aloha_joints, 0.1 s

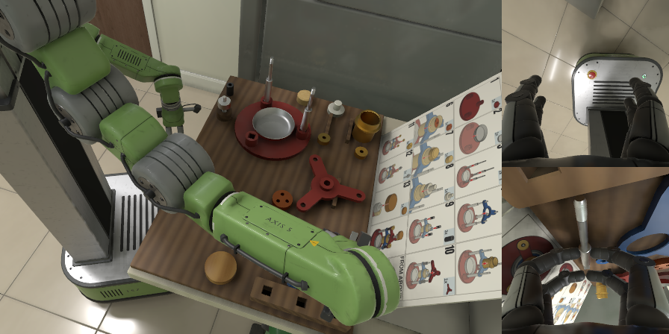R joints 47 18 46 43 161 140 -53, 522 -468 888, 34 45 -83, -80 61 0, 11, tips 18 -13 131, 18 14 130, -18 8 128, -18 -9 129. L joints -16 -32 6 91 158 77 -96, 208 160 526, 0 0 -100, 0 -100 0, 126, tips 18 74 147, 18 -74 147, -18 -74 147, -18 74 147. Torso joints 661. Base. Camera 265 -697 1526, 14 57 -81, 98 -16 6
[-0.280, -0.556, 0.102, 1.597, 2.762, 1.350, -1.672, 1.00, 0.018, 0.074, 0.147, 0.018, -0.074, 0.147, -0.018, -0.074, 0.147, -0.018, 0.074, 0.147, 0.819, 0.315, 0.801, 0.744, 2.818, 2.449, -0.917, 0.09, 0.018, -0.013, 0.131, 0.018, 0.014, 0.130, -0.018, 0.008, 0.128, -0.018, -0.009, 0.129, 0.661, 0.000, 0.000, 0.000]

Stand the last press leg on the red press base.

[-0.280, -0.556, 0.101, 1.596, 2.762, 1.349, -1.672, 1.00, 0.018, 0.074, 0.147, 0.018, -0.074, 0.147, -0.018, -0.074, 0.147, -0.018, 0.074, 0.147, 0.818, 0.317, 0.808, 0.742, 2.811, 2.460, -0.921, 0.00, 0.018, -0.010, 0.129, 0.018, 0.009, 0.128, -0.018, 0.008, 0.128, -0.018, -0.009, 0.129, 0.661, 0.000, 0.000, 0.000]
